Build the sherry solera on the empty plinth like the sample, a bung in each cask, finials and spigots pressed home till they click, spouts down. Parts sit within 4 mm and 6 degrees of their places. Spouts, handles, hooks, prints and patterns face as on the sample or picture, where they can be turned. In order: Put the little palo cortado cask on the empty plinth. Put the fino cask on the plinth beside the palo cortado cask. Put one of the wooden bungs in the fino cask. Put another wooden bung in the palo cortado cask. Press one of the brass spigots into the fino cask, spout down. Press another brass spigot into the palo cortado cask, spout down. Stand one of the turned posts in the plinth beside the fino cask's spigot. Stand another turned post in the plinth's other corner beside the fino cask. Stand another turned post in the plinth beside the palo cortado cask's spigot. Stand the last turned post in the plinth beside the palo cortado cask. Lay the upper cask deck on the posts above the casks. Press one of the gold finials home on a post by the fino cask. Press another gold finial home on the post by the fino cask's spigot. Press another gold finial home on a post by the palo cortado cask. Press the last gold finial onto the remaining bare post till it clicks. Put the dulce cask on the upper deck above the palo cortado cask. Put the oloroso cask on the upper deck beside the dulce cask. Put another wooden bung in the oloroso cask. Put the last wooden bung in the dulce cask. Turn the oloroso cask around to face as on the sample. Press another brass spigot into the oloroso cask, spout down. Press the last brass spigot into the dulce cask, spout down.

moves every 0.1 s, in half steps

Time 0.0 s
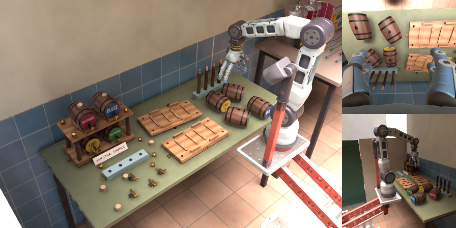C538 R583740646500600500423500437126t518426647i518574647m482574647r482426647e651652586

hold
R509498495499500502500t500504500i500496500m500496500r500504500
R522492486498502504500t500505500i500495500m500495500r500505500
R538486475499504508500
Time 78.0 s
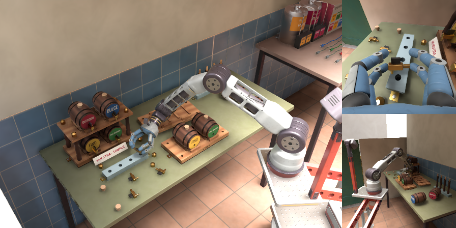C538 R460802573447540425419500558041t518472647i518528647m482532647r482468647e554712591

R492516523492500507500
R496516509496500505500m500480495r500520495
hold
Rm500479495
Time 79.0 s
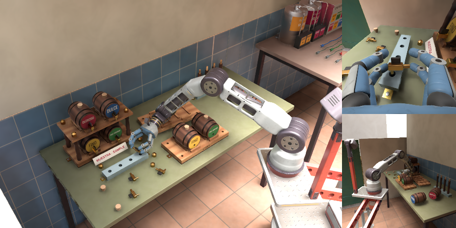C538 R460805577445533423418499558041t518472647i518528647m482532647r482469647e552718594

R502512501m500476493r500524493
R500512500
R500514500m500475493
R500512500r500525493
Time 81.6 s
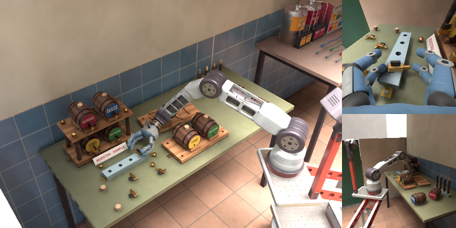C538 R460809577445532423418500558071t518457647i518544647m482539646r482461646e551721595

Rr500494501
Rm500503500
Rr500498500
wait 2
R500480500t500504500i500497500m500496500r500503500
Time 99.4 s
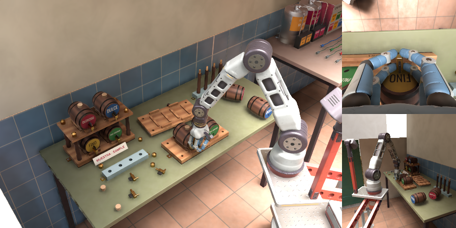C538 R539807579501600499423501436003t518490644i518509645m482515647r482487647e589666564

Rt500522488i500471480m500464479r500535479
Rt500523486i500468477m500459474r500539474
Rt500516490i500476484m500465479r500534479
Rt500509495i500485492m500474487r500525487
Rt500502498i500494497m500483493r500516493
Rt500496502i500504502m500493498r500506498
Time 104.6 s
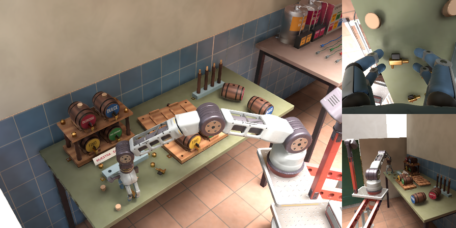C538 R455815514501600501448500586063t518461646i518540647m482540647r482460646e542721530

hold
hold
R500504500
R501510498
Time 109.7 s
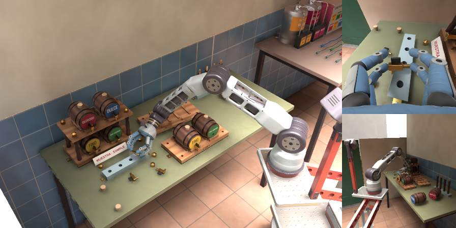C538 R459803569448544427419502559041t518471647i518529646m482532647r482469647e553709586

R505504553485496518500m500480495r500519495
R502504538490498513500r500520495
R501514522m500479495
R500514509497500503500m500479494r500521494
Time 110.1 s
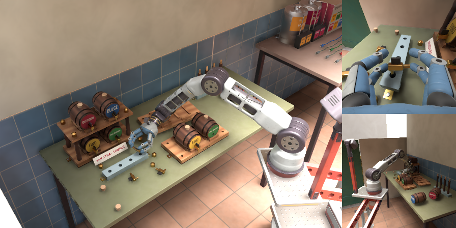C538 R459804576446536424418500558041t518471647i518529646m482532647r482469647e553716593

R501508503m500478494
Rr500522494
hold
Rm500477494
Rr500523493
R502504501497500503500m500476493
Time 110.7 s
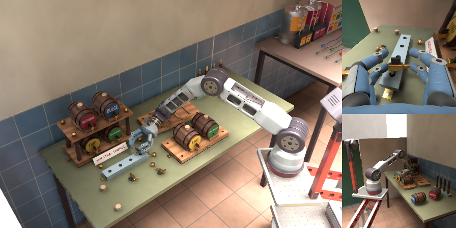C538 R459805576445535424419500558041t518471647i518529646m482532647r482469647e553717594

R502506501496498505500r500524493
R501510503497498503500m500475493
R500510500r500525493
R500514500m500474493
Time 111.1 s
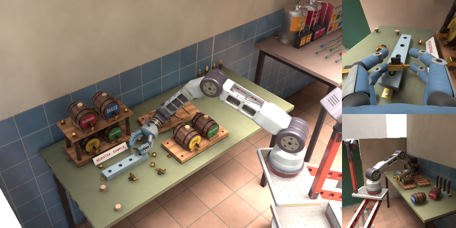C538 R460807577446532422418499557041t518471647i518529646m482532647r482469647e552719595

R500514500m500474492r500525492
R500512500m500473492r500526492
R502508501
R500506500
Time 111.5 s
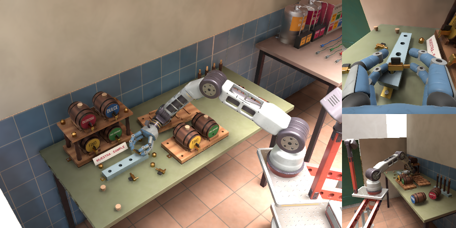C538 R460809577446532422418499557041t518471647i518529646m482531647r482469647e551721595

Rm500472492r500527492
Rm500472491
Rm500471491r500528491
hold
Rm500470491
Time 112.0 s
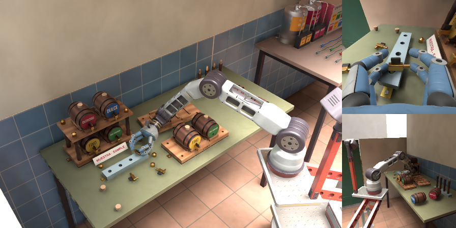C538 R460809577446532422418499557041t518471647i518529646m482531647r482469647e551721595

Rr500529491
Rt500496500i500504500m500474491r500525492
Rt500492500i500508500m500478493r500522493
Rt500490500i500510500m500482494r500517494
Rt500489500i500511500m500487496r500512496
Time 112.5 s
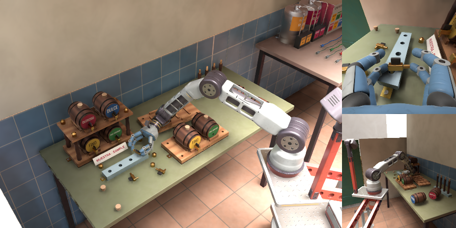C538 R460809577446532422418499557058t518462647i518537646m482531646r482468646e551721595

Rt500492500i500509500m500490497r500509497
Rm500492497r500508498
Rm500495498r500506498
Rm500497499r500504499
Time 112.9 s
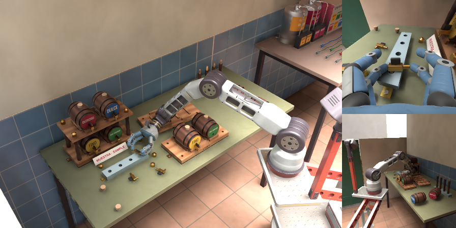C538 R460809577446532422418499557071t518456647i518544646m482532645r482467645e551721595

Rm500499500r500502500
Rm500501500r500499500
Rm500503500r500497500
Rm500504500r500496500
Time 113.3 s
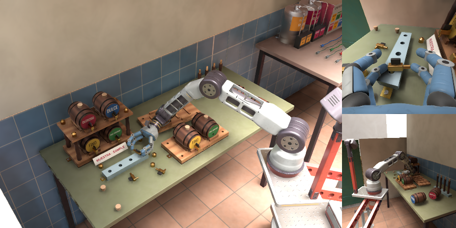C538 R460809577446532422418499557071t518456647i518544646m482534645r482465645e551721595

Rm500507501r500493501
Rm500508501r500492501
hold
Rm500504500r500496500
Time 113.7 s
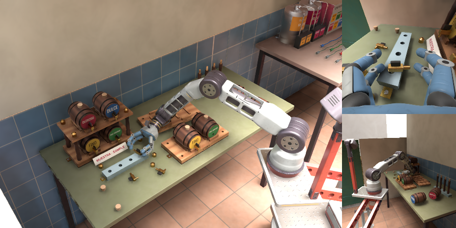C538 R460809577446532422418499557071t518456647i518544646m482543646r482457646e551721595

hold
hold
R500482500t500503500i500496500m500496500r500504500
R500462500t500507500i500493500m500492500r500508500
R500452496507498503500t500510500i500490500m500489500r500511500
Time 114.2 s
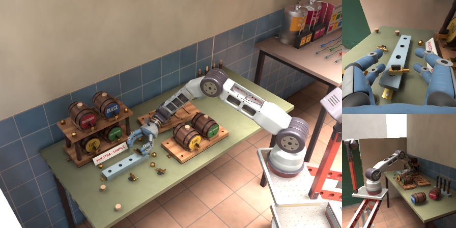C538 R460805577445532423418499557062t518461647i518539646m482538646r482461646e552719594

R496460489515496505500t500511500i500489500m500488500r500512500
R494460484525492507500t500511500i500488500m500488500r500512500
R493460481532490508500t500511500i500488500m500489500r500512500
R492460479536486508500t500503500i500497500m500497500r500503500
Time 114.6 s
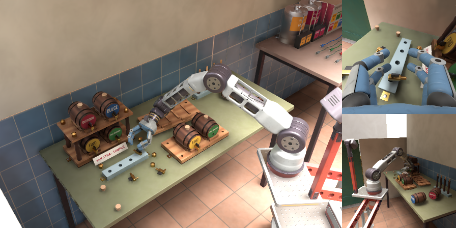C538 R459797573448543426415485551035t518475647i518526647m482525646r482475646e555709590

R492464479536486508500t500507498i500491498m500491498r500509498
R494466480536484508500t500503500i500498500m500498500r500502500
R495466482536482508500t500502500
R495466482537482506500t500505499i500493499m500494499r500506499
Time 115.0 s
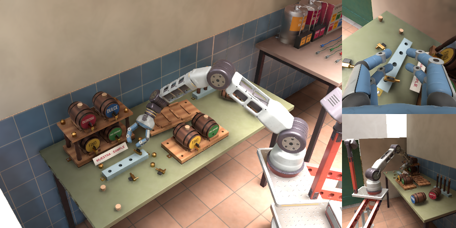C538 R458791570453558434412469535029t518478646i518523646m482522646r482478646e557701583

R493466481535482505500t501500500i500501500m500501500r500499500
R495468482535480505500t500504499i500495499m500495499r500505499
R495472482533478504500t500498501i500502501m500503501r500497501
R497470483534476502500m500502501
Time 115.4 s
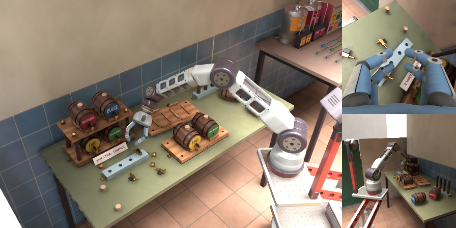C538 R457785567460572443409460514024t519480646i518520646m482520646r482481646e559694577

R497472483534476502500
R504482486532476501500
R509494491532476501500
R512510499531474499500
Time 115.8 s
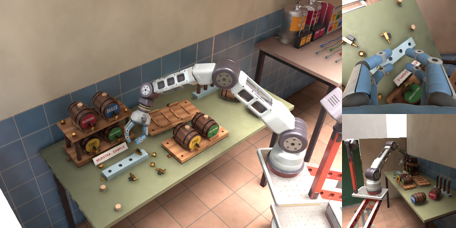C538 R458782565468583455410459488027t519479647i518521647m482521646r482478646e560691571

R510520502531472499500
R509526509529472498500
R509526509528472497500
R508528510528472495500
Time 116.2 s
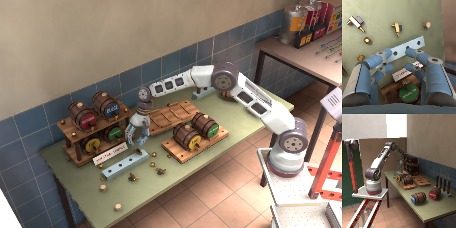C538 R460788567477592467414465463027t519479647i518521647m482521646r482478646e559692568

R508528510528472495500
R508528510527470495500
R508530510526470492500
R508532512526470490500
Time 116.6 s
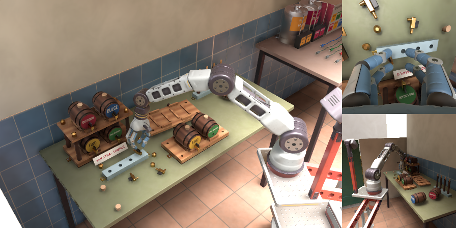C538 R462794569487597481423478441027t519479647i518521647m482521646r482478646e556695565

R509532513525470489500
R509534513522470490500
R508532512519472491500
R508528510517478492500
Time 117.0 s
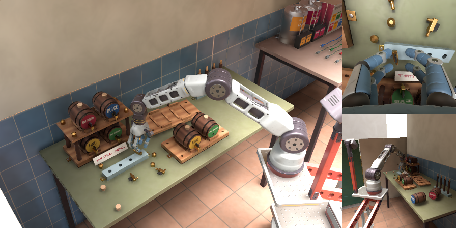C538 R464800572496600494436493424027t519479647i518521647m482521646r482478646e552700563

R507526510514482493500
R506520507510486493500
R504514506507490494500
R503508503
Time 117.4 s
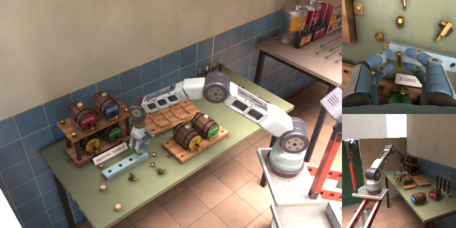C538 R465804574501600500442500418027t519479647i518521647m482521646r482478646e550703562

hold
hold
R498510499500498500500
R498518499
R498528499500498500500
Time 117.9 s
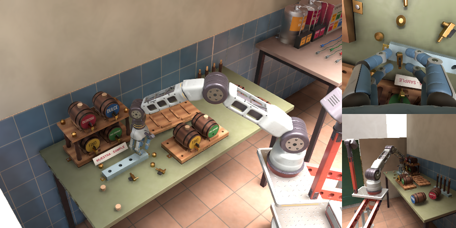C538 R465806574501600500443501418027t519479647i518521647m482521646r482478646e549704562

R500528500
R500530500
R500524500
R500518500
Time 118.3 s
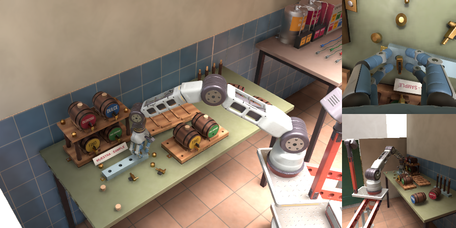C538 R465811574501600500444500417027t519479647i518521647m482521646r482478646e548706562

R500510500
hold
hold
hold
Rt500504500i500497500m500497500r500503500
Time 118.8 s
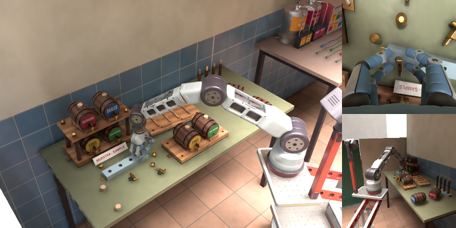C538 R465813574501600500443500417026t519479647i518521647m482521646r482478646e547707562

Rt500505500i500495500m500496500r500505500
Rt500505500i500495500m500496500
Rt500505500i500495500m500496500r500505500
Rt500505500i500495500m500496500r500505500
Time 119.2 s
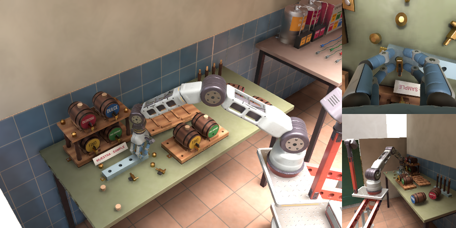C538 R465812574501600500443500417014t519486647i518515647m482517646r482484647e547707562

Rt500505500i500495500m500496500r500505500
Rt500505500i500495500m500495500r500505500
Rt500505500i500495500m500501500r500499500
Rt500505500i500495500m500501500r500499500
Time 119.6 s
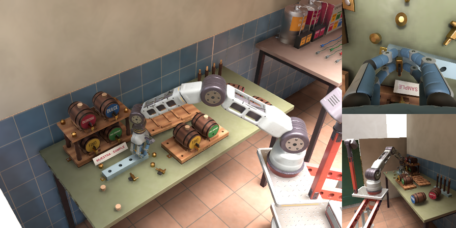C538 R465812574500600500443500418002t519492647i518510647m482516647r482485647e547707562

Rt500505500i500495500
Rt500501499i500498499m500497499r500503499
Rt500508496i500488494m500486495r500514495
Rt500517490i500475485m500472487r500528486
Rt500520489i500472483m500470484r500530484
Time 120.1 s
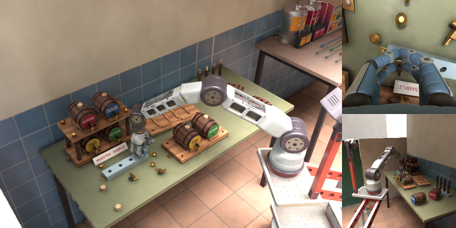C538 R465813574501600500443500418000t519496646i518506646m482514646r482487647e547707562

Rt500512494i500482491m500479491r500521491
Rt500504498i500492497m500490496r500511496
Rt500500499i500498499m500495498r500506498
R500498500t500500499i500498499r500506498
R501490498
R501480498m500493498
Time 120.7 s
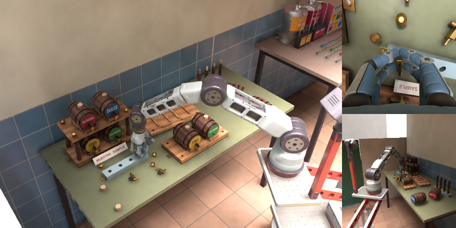C538 R465811574501600500443500418000t519493646i518507646m482515647r482487647e548707562

R501474498
R503474497
R519476487
R535476476500502500500
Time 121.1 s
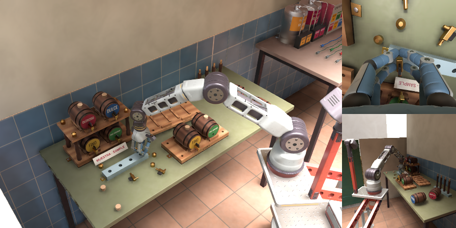C538 R467806572500600500443500418000t519493646i518507646m482515647r482487647e550703561

R552470462
R567466454500504500500
R582460445500506500500
R591458445501506498500
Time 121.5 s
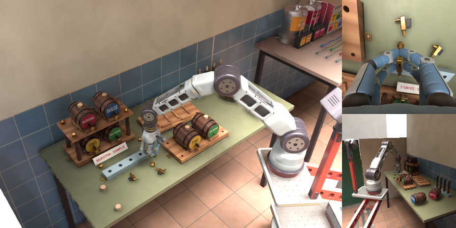C538 R482800563500600500441500420000t519493646i518507646m482515647r482487647e559689556

R600460449499506497500
R606464460499508497500
R613472474498510499500i500497499
R616478487500508500500
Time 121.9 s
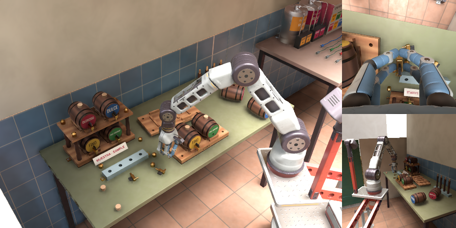C538 R503793555500600500436500423000t519493646i518507646m482515647r482487647e575674552

R617486503501508498500t500503499
R618492512499508497500
R618498521499510497500
R617500527501510498500
